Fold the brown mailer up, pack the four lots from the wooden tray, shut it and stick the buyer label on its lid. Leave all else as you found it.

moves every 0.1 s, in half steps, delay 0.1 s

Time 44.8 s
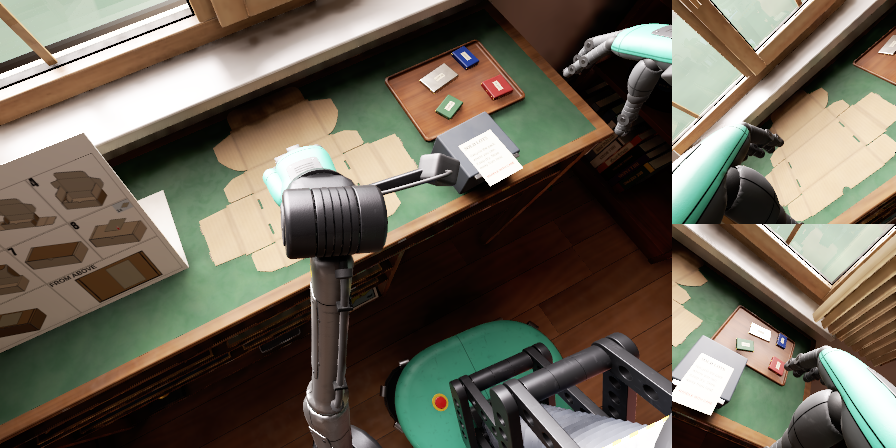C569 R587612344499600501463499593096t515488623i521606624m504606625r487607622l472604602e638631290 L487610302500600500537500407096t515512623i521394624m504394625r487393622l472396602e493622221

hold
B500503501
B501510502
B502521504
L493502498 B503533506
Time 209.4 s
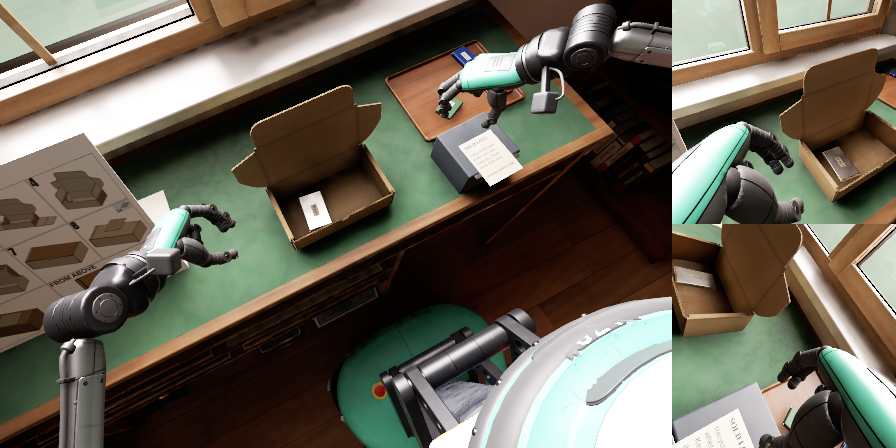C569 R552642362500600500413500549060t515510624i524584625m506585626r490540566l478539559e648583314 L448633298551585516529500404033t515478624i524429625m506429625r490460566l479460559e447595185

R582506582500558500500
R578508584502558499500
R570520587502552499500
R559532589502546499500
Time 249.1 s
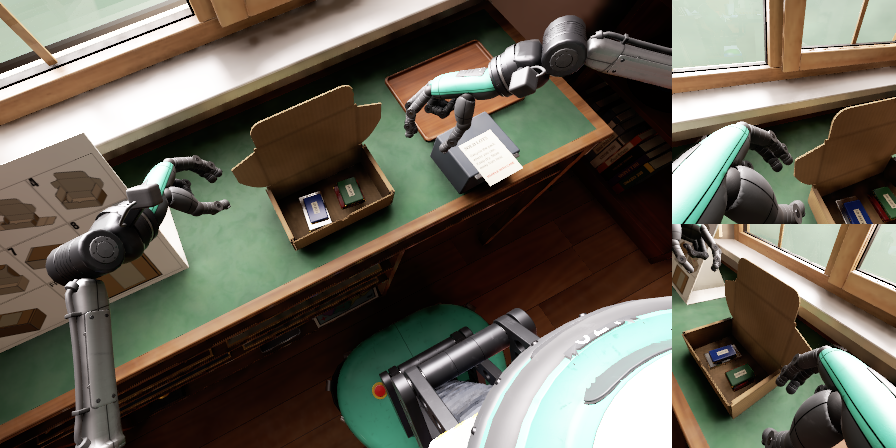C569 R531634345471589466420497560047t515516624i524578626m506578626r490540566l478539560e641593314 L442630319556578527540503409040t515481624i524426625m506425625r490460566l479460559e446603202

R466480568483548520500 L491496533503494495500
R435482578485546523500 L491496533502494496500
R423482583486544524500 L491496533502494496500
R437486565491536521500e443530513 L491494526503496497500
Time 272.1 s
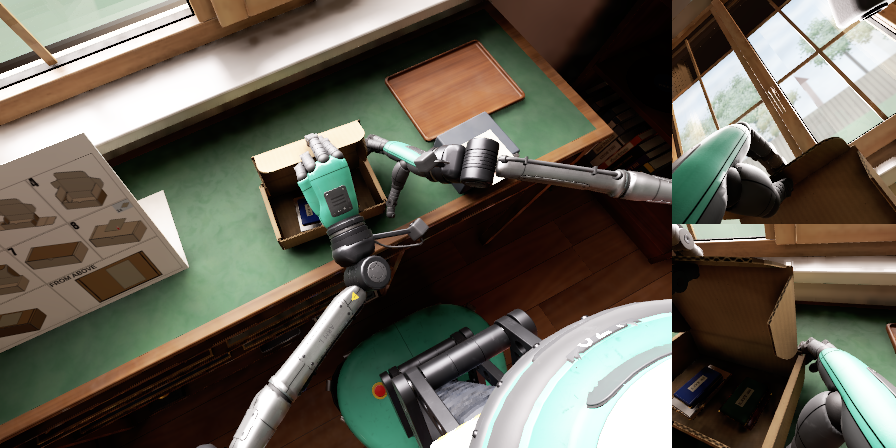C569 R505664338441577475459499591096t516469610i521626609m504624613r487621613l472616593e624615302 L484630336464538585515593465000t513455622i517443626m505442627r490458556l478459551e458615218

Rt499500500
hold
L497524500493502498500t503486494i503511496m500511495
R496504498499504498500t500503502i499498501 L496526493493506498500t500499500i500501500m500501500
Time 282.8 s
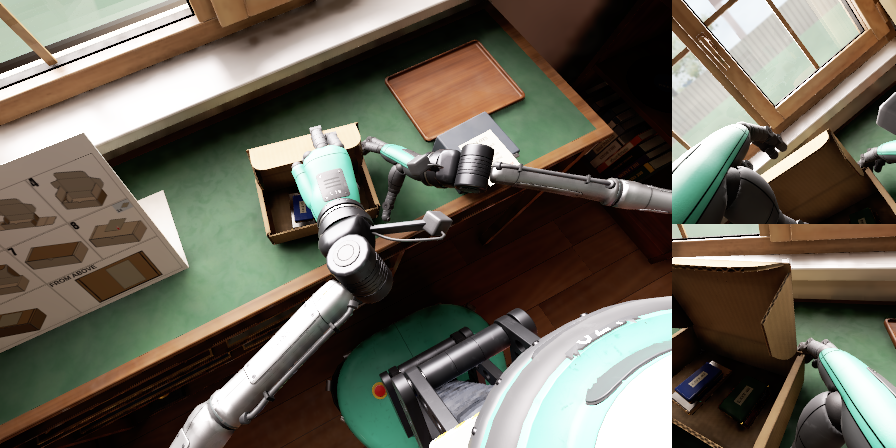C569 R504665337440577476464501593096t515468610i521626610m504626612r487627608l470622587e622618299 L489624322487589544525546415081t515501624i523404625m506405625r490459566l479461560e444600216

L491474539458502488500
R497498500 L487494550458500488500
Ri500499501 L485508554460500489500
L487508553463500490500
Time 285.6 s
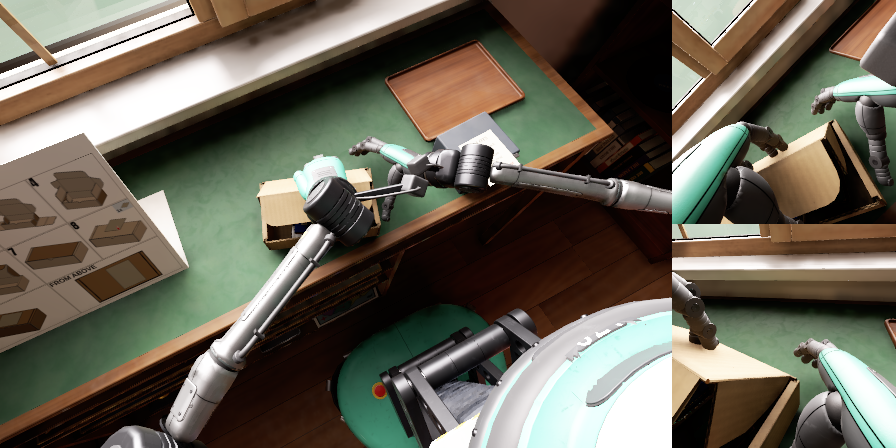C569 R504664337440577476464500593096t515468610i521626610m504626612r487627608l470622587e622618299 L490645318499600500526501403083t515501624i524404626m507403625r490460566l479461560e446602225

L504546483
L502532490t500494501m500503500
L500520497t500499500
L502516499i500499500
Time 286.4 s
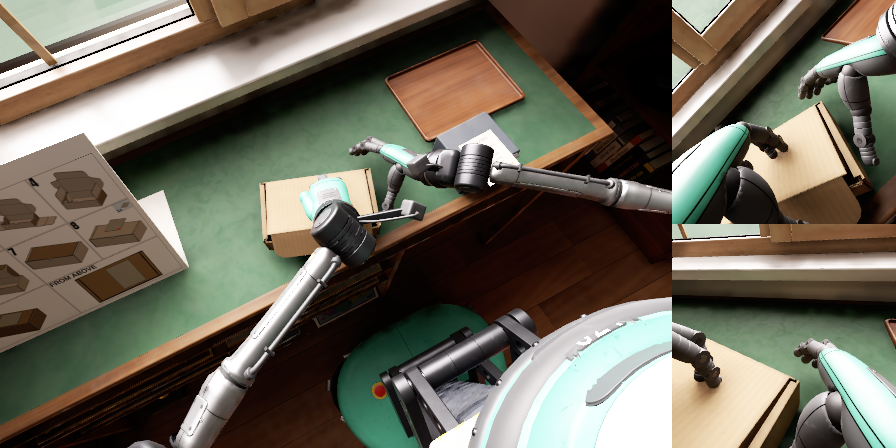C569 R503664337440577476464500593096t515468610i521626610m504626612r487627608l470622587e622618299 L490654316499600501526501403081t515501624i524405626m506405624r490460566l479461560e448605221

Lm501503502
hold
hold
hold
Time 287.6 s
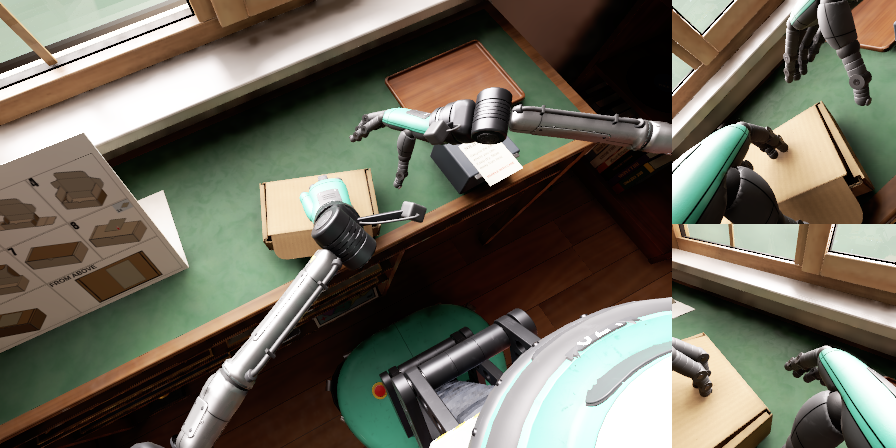C569 R507650345456587475437490577096t515482620i521604625m504603625r487603621l472602604e626605313 L490655316499600502526502403080t515501624i524405626m506405625r490460566l479461560e448605221

R477482522528450487500t500510504i500490500m500488500r500488500 L500516497
R465488514529450491500t500510503i500496500m500494500r500496500 L500516497m501503502
R453496506529450497500t500508502i500495500m500495500r500496500l500495502
R443498501530450501500t500505501r500497500l501495503e441484523 L500518497
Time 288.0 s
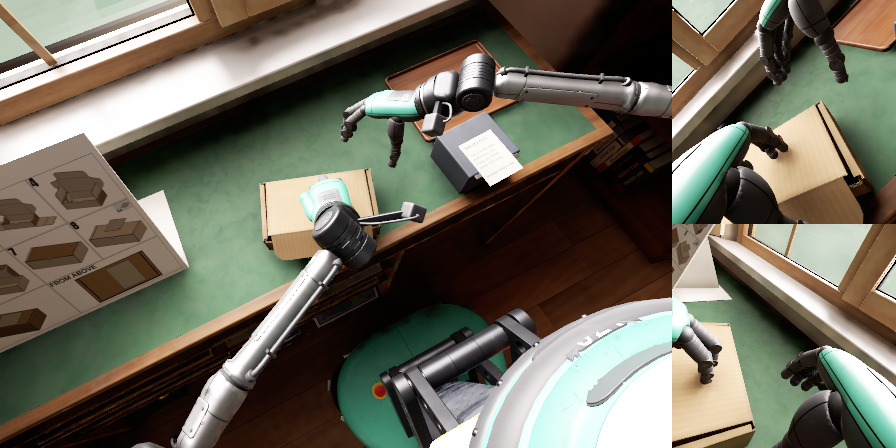C569 R503647349472594481414484548083t515493624i521592626m504591625r487593622l472596606e620597322 L490655316498600502526503403080t515501624i524405626m506405625r490460566l479461560e448605221

R439502499530448501500t500506500
R439502499530448501500
R441504498530450501500t500504500
R445508497528454502500t500505500 L500520497m502502502
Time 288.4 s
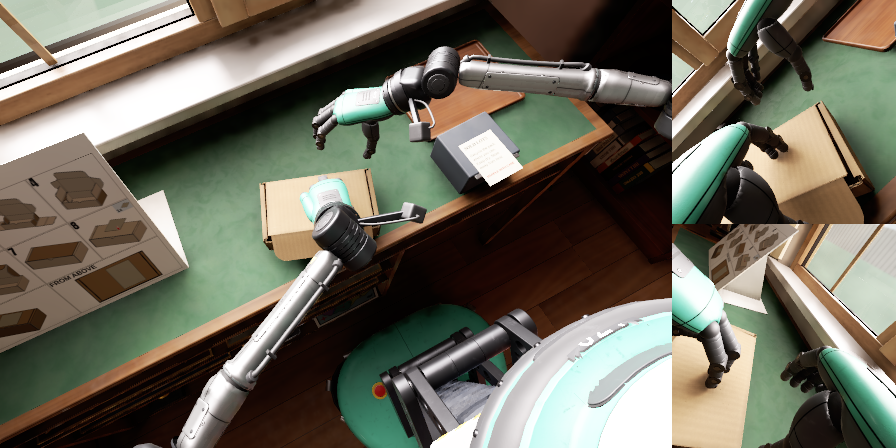C569 R490648348476597493403477507073t515501624i521589625m504589625r487589622l473591608e603595326 L490655316498600503526503404080t515501624i524405626m506406625r490460566l479461560e448605221

R465530493520470502500i500498500m500499500
R487554490t501513500i500492500m500496500
R501570489t500502500i500499500m500499500
R504566489t500498500i501503500m500501500 L503522497
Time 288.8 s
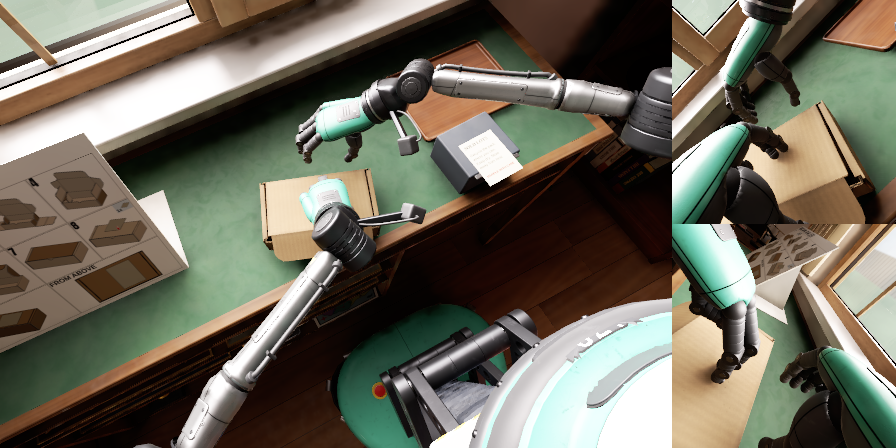C569 R485657347476597498403476492060t515510625i520584625m504587625r487589622l473591608e597599323 L490655316498600503526503404080t515501624i524405626m507406625r490460566l479461560e448605220

R502544490
R502520490i500502500 Lm501501502
R501508492 L502520496491502495500
R501506492 Lm501500501
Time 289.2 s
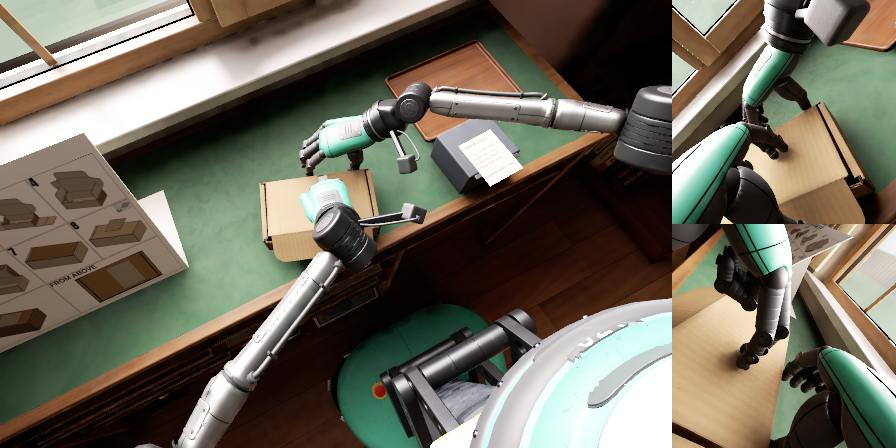C569 R486662344476597498403476492068t515505625i521589625m504588625r487589622l473591608e596601321 L490655316498600503526504404080t515501624i524405626m507406625r490460566l479461560e448605220

hold
hold
hold
L500524497m501500502
Ri501500500 L500526497
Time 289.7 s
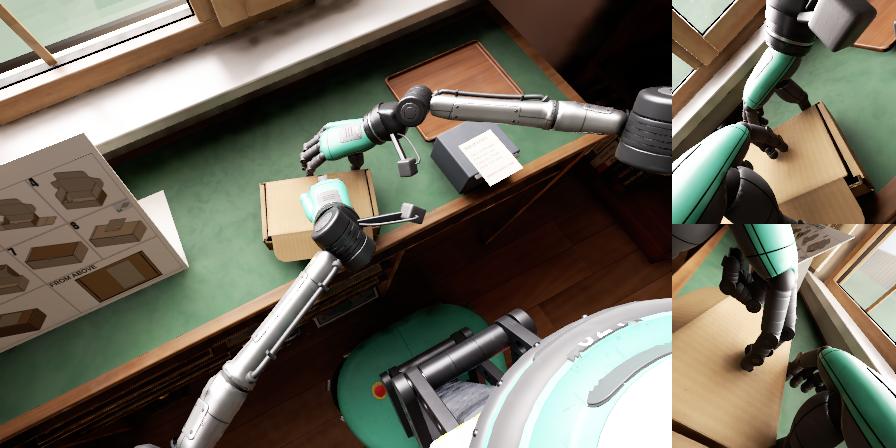C569 R486663344476597498403476492068t514505625i520589625m504588625r487589622l473591608e597601321 L490655316499600503526503403080t515501624i524405626m506405624r490460566l479461560e448605220

R500502500 Lm501500503
Rt502500500 L500520497490502498500
Ri501499500 L494488500490514498500
Rt502499500 L490452503489526496500e469462510
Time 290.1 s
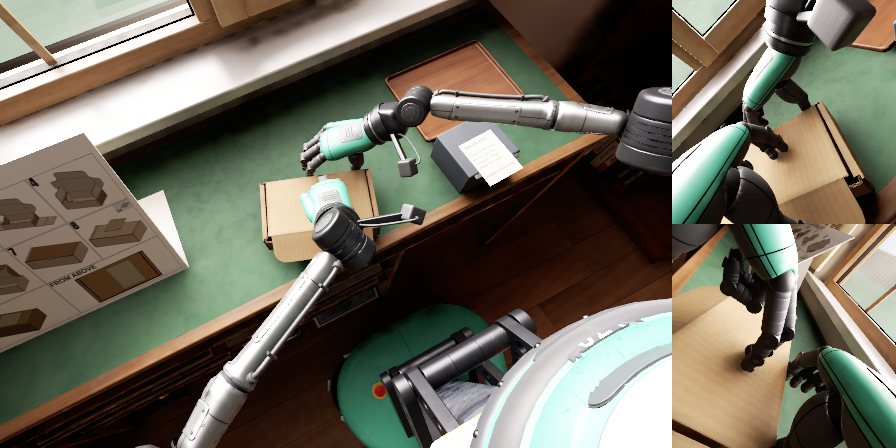C569 R486663344476597498403476492068t514506624i521589625m504588625r487589622l473591608e597601321 L490655316498600503525503403080t515501624i524405626m506406625r490460566l479461560e448605220

L489416512493522495500m502500501e467456517
L493402514e478464524
L499432508499502498500m500500499
L501472502m499500498
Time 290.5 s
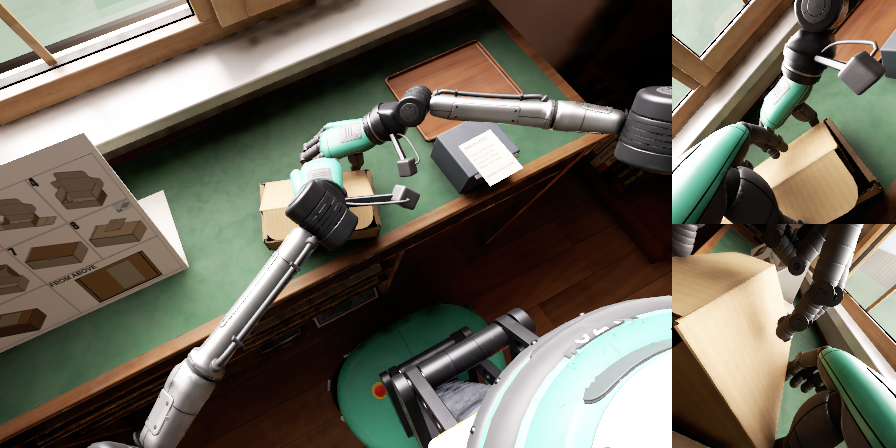C569 R486663344476597498403476492068t516505625i521588625m504588625r487589622l473591608e597602321 L489640318500600500514500401080t515501624i524405626m508405627r490460566l479461560e443598223

Rt499500500 L502504490
L501512483
L502518477
L504518476
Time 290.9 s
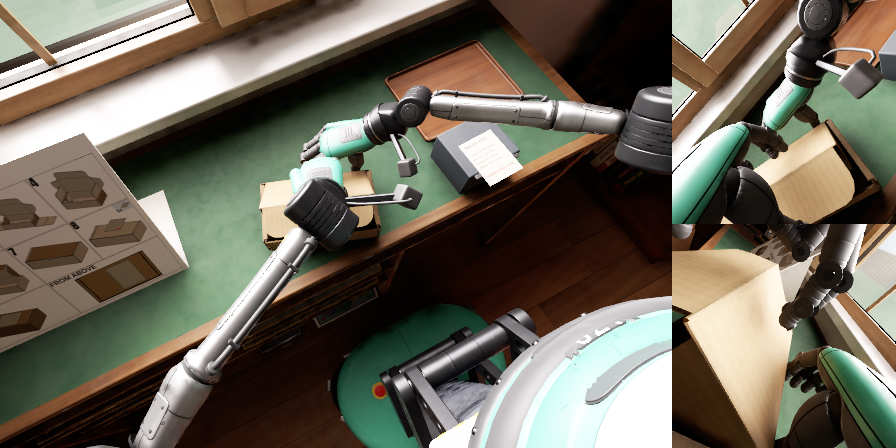C569 R486663344476597498403476492068t515505624i521588625m504588625r487589622l473591608e597602321 L489640316500600499513499401080t515501624i524405626m507405625r490460566l479461560e442598222

Ri500501500
L500504494
hold
hold
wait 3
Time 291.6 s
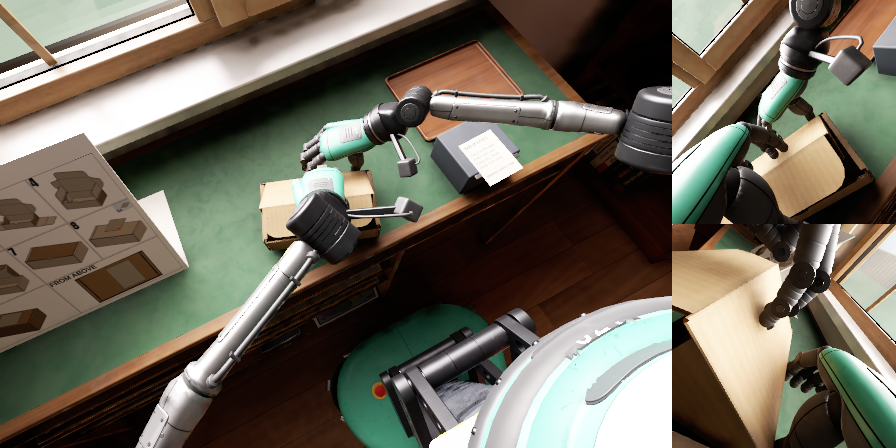C569 R486663344476597498403476492068t515505624i521589625m504588625r487589622l473591608e597602321 L489642313500600499513499401080t515501624i524405626m507405625r490460566l479461560e442598219

L500502500
Ri499500500
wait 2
Lt502491500
Ri501500500 Lt504476500
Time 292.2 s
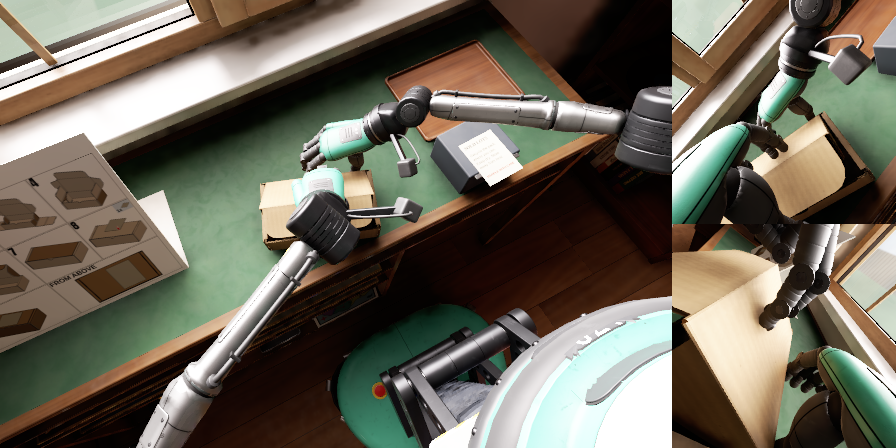C569 R486663344476597498403476492068t515505624i520589625m504588625r487589622l473591608e597602321 L489642313500600499513499401080t515500624i524405626m507405625r490460566l479461560e442598219

Lt503474502
Lt502477500
Lt502475497
Lt502469492
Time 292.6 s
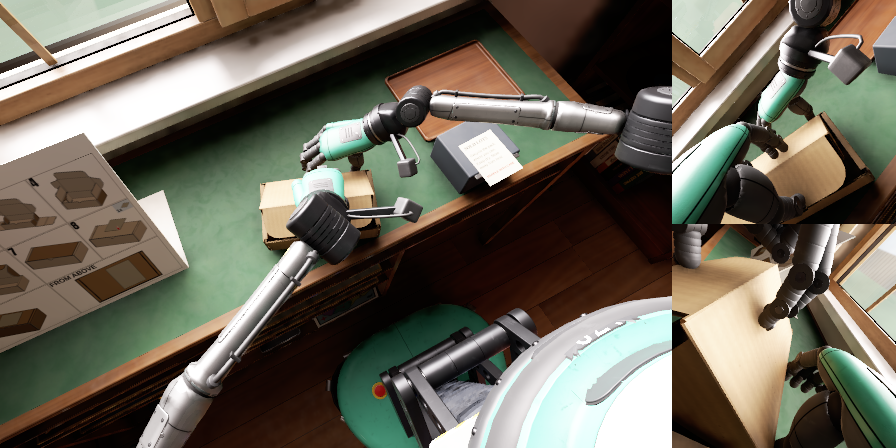C569 R486663344476597498403476492068t515505624i521589625m504588625r487589622l473591608e597602321 L489642313500600499513499401051t518472625i524405626m507405625r490460566l479461560e442598219

Lt502470490
Lt502471487
Lt501480489
Lt499493495
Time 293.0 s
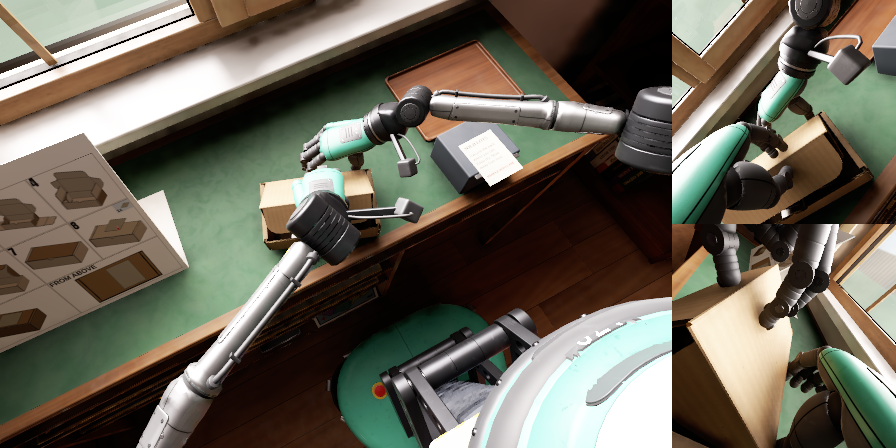C569 R486663344476597498403476492068t514505624i521589625m504588625r487589622l473591608e597602321 L489642313500600499513499401022t520442617i524404625m507404625r490460566l479461560e442598219

Rt501500500 Lt498507501
Lt497515503i500503500
Lt496517504i500502500
Lt495522505
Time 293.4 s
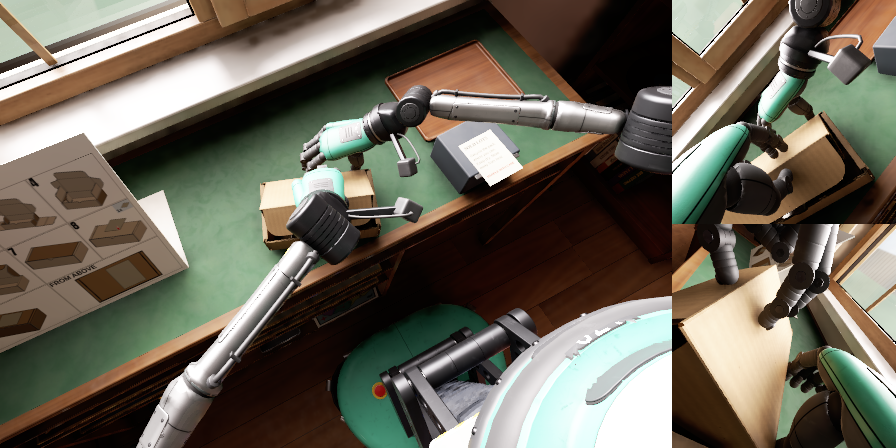C569 R486663344476597498403476492068t515505624i521589625m504588625r487589622l473591608e597602321 L489642313500600499513499401032t517453619i524406625m507405625r490460566l479461560e442598219

Lt499512505
Lt503500503
Ri500499500 Lt505494501
Lt504494500
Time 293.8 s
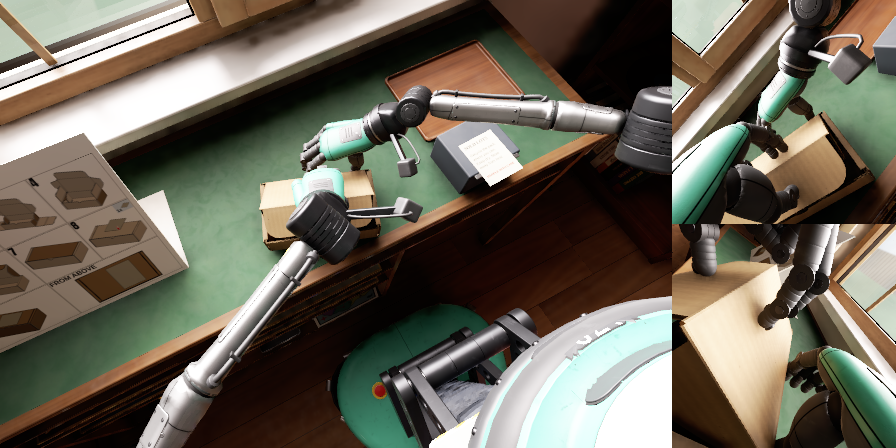C569 R486663344476597498403476492068t515505624i521589625m504588625r487589622l473591608e597602321 L489642313500600499513499401042t517463624i524406625m507405625r490460566l479461560e442598219

Lt502508500
Lt500514499
Lt500513498
Lt500503500
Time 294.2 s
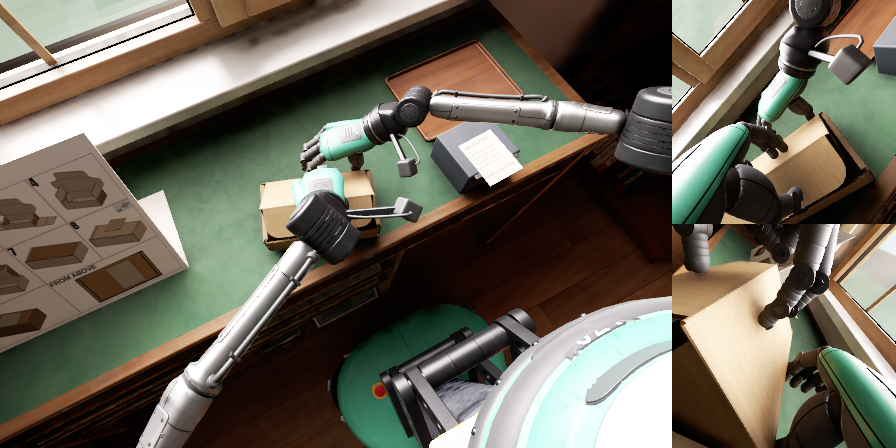C569 R486663344476597498403476492068t515505624i521588625m504588625r487589622l473591608e597602321 L489642313500600499513499401050t519471623i524406625m507405625r490460566l479461560e442598219

Lt501497501
Lt501495501
hold
Lt500498500
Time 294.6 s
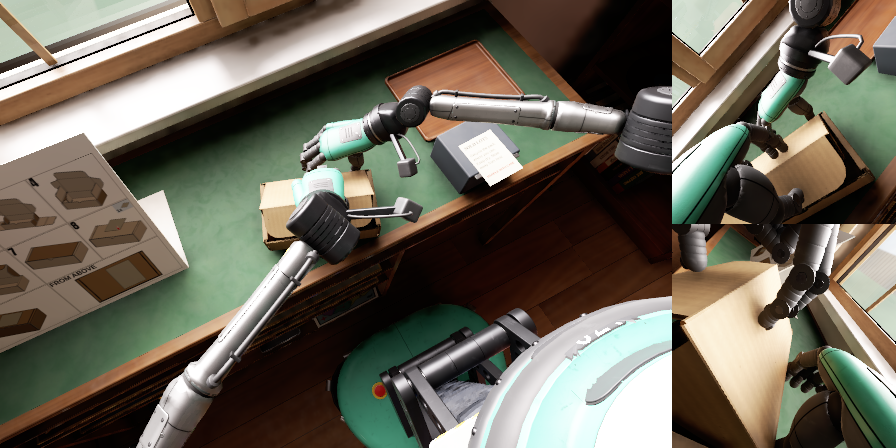C569 R486663344476597498403476492068t515505624i521588625m504588625r487589622l473591608e597602321 L489642313500600499513499401049t520469624i524406625m507405625r490460566l479461560e442598219

Ri501500500
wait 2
L500508506504500502500
L498518510510500502500
Ri500501500 L499522511511500501500
L499520511511500501500t499498500
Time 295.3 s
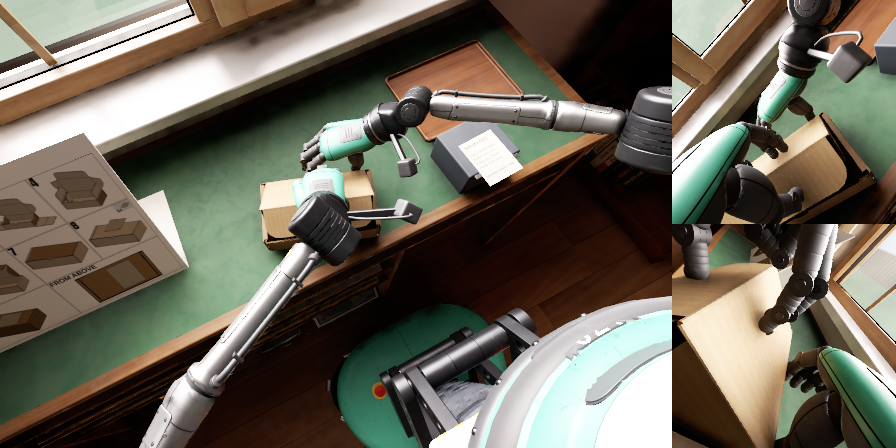C569 R486663344476597498403476492068t515505624i521588625m504588625r487589622l473591608e597602321 L489644314500600502513502401048t519469624i524406625m507405625r490460566l479461560e443598219

L499520514
L499518514507500502500
L500522506515500503500
L499522496523500502500
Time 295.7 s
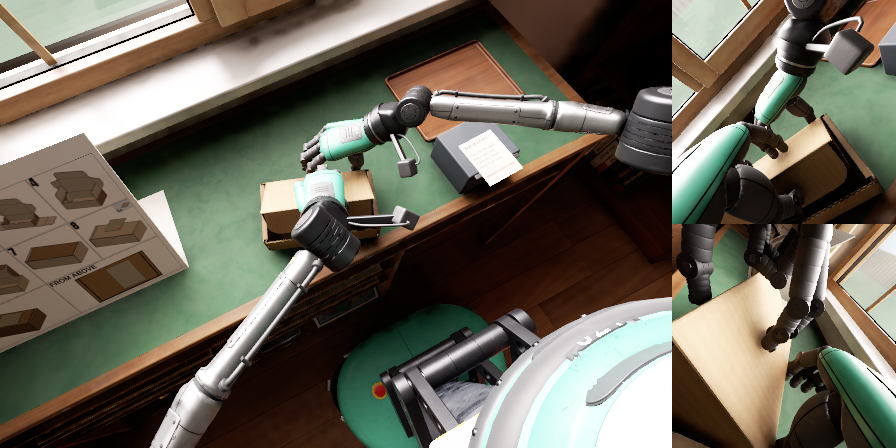C569 R486663344476597498403476492069t515505624i521589625m504588625r487589622l473591608e597602321 L489648317499600507513508401050t519471625i524406625m507405625r490460566l479461560e444600218

Ri500499500 L501516492517500501500
L499506496508500501500
hold
hold
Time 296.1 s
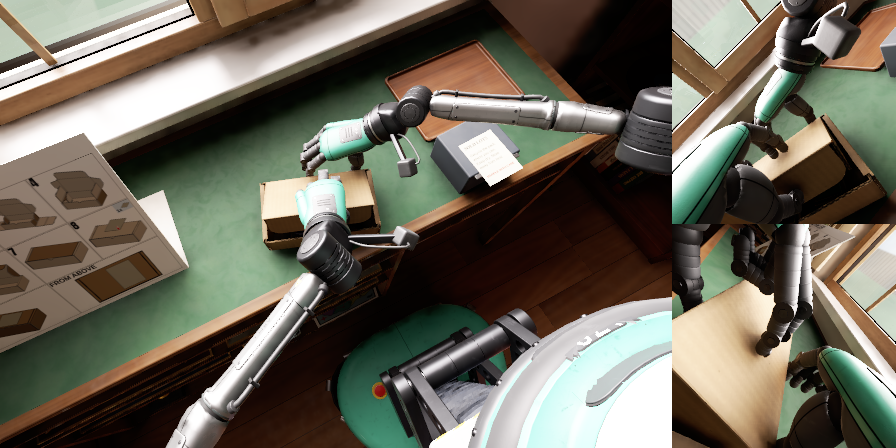C569 R486663344476597498403476492068t515505624i521589625m504588625r487589622l473591608e597602321 L489651316498598518513518403050t519470625i524406625m507405625r490460566l479461560e444601213

hold
L498506501507500502500
L500512500513500503500
L499514496514500501500
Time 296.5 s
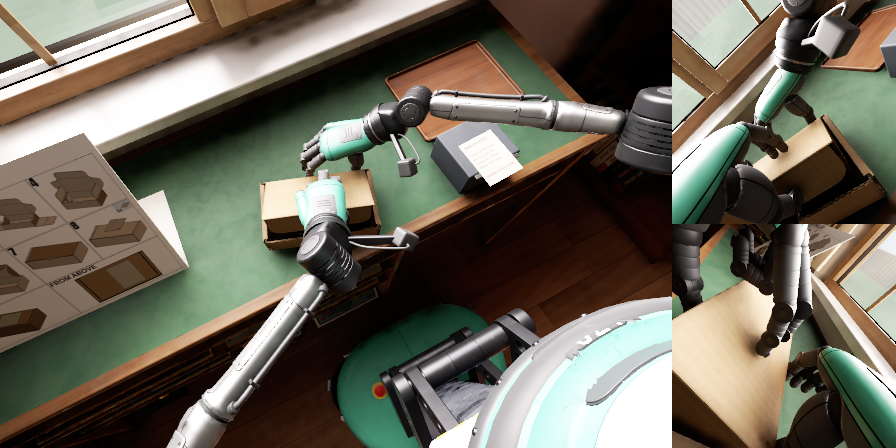C569 R486663344476597498403476492068t515505624i521589625m504588625r487589622l473591608e597602321 L489651316497598521513521403050t519471625i524406625m507405625r490460566l479461560e445602211

Ri500499501 L499512496511500501500
hold
L499504498
Rt501501500i501499500 L500500500
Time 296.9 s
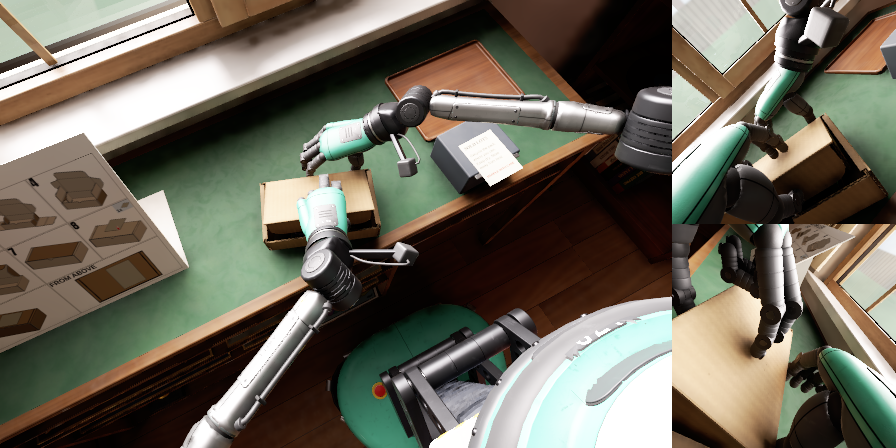C569 R486663344476597498403476492068t515505624i520589626m504588625r487589622l473591608e597602321 L489653316496596527513527404050t519470625i524406625m507405625r490460566l479461560e445602209

Rt501504500i501501500m500499500
Rt501509500i500498500m500498500
Rt501512500i500495500m500497500 L500502500497500500500
Rt500507500i500496500m500498500 L500506494494500500500
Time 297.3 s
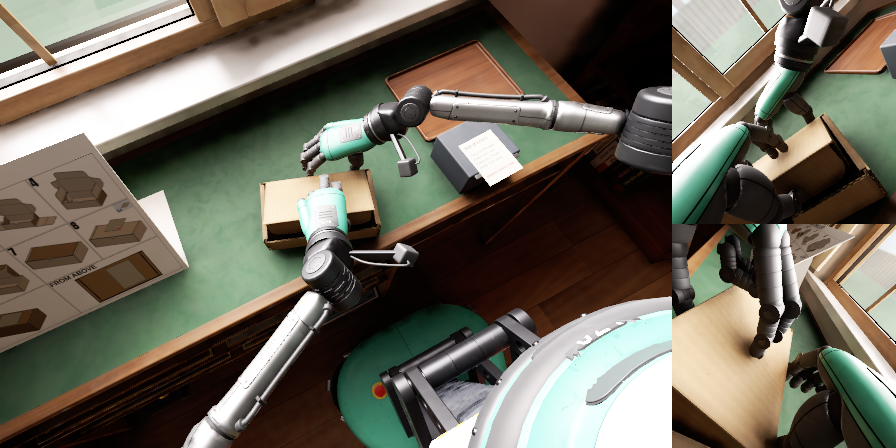C569 R486663344476597498403476492062t515511624i520588626m504587625r487589622l473591608e597602321 L489653316496596527513527405049t519470625i524406625m507405625r490460566l479461560e445602209

Rt501500500m499500500 L501506492486500499500
Rt500495500m500501500 L501504492476500496500
Rt500494500i501500500m500502500 L501500492468500496500m499503500
Rt500495500i501501499 L499500490465500495500m499504500e492488540
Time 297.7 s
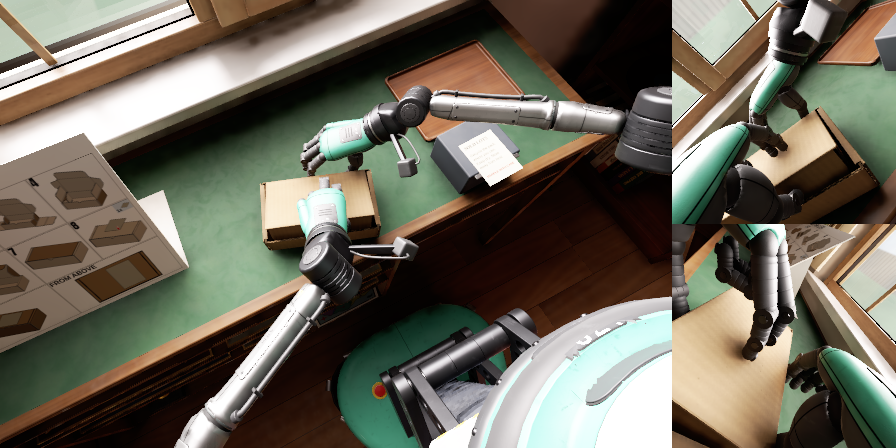C569 R486663344476597498403476492058t515512624i520586626m504586625r487589622l473591608e597602321 L489654314498599516513516402052t518470625i524404625m507402625r490460566l479461560e445602211

L503504487468500496500m500503500
Rt500495500i500503500m500501500 L504508486476500496500
L503510485486500499500
Lm500502501
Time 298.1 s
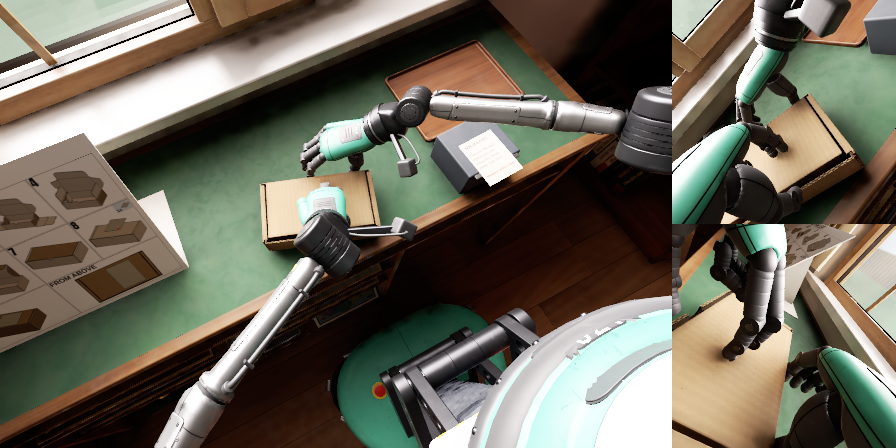C569 R486663344476597498403476492066t515507624i521588625m504588625r487589622l473591608e597602321 L490655311500600497513497401048t519467624i524405625m507402624r490460566l479461560e444600217

hold
L500508497496500498500
L500508497
L500500500500500500500
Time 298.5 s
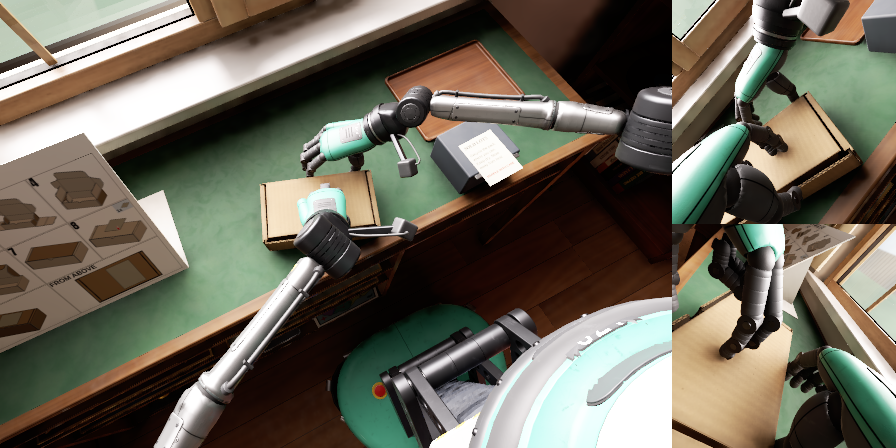C569 R486663344476597498403476492068t515505624i521589626m504588625r487589622l473591608e597602321 L490655310500600496513496401049t519467624i524405625m507400624r490460566l479461560e444600217

hold
hold
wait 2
L502506496497500500500
L504510492494500500500
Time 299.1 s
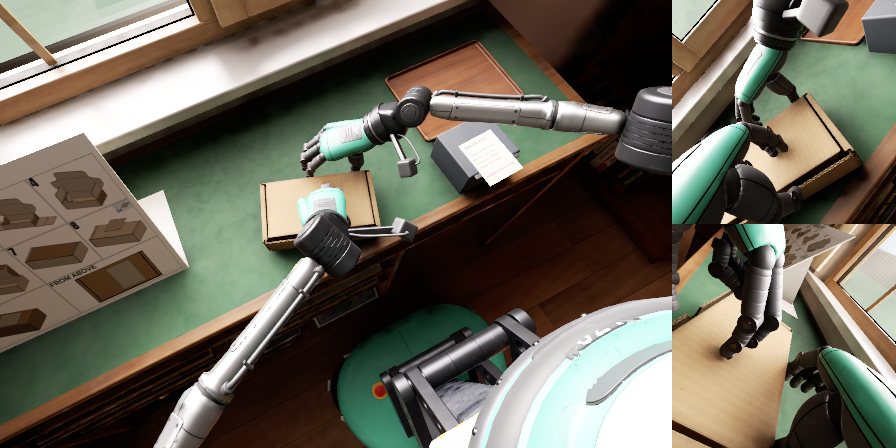C569 R486663344476597498403476492068t515505624i521589626m504588625r487589622l473591608e597602321 L490655310500600497513497401048t519467624i524406625m507402625r490460566l479461560e444600217

L504514489
L502516490496500498500
hold
Lm500506501
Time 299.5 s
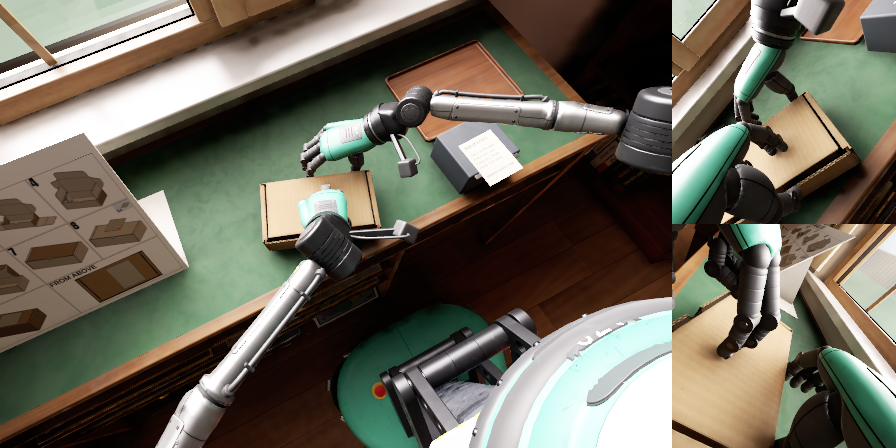C569 R486663344476597498403476492068t515505624i521589626m504588625r487589622l473591608e597602321 L490655310500600497513497401050t519467624i524405625m506400624r490460566l479461560e444600217

hold
R501500502
hold
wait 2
R500486506t500505500i500495500m500494500r500495500l500493501 L502500493t496501500i500506500m501507501
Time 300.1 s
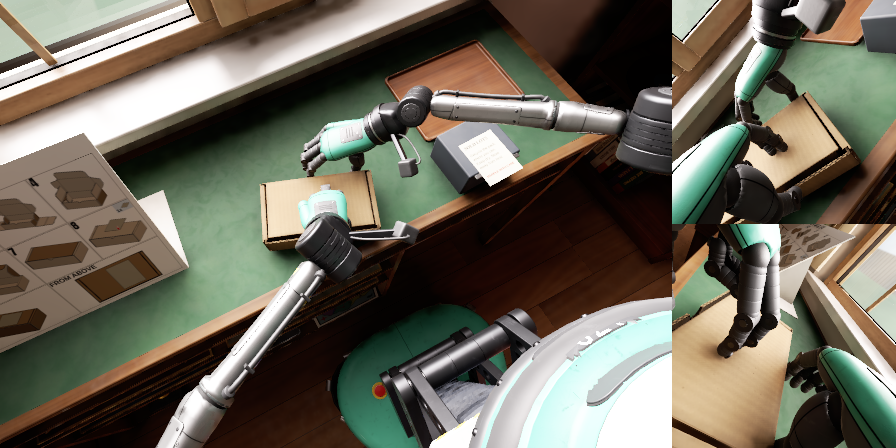C569 R486663344476597498403476492068t515505624i521589626m504588625r487589622l473591608e597602321 L490655310500600498513498401050t519467624i524405625m506400624r490460566l479461560e444600216

R501470510500502500500t500511500i500490500m500489500r500489500l500487501 L502484493
R499460514t500512500i500489500m500488500r500488500l500488500 L500472497i500506500
R503458510498504501500t500511500i500489500m500488500r500488500l500490500 L500464503i500506500m500506500
R523446502500516506500t500510500i500489500m500493500r500490500l500496500 L498472507497502503500i500506500m500505500
